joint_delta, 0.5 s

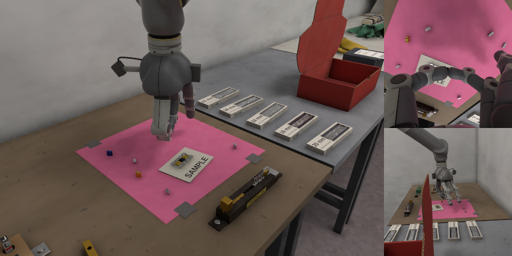R joints -28 43 -18 85 -5 62 55, 672 155 58, 4 -4 -100, 44 -90 6, 0, tips 0 -12 157, 30 95 176, 0 10 159, -30 95 176. Torso joints 687. Base. Camera 316 577 379, 50 -71 -49, -82 -58 0

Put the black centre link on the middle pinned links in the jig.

R509338576769470348277500t500512493i500500500m500481488r500500500 B500500500
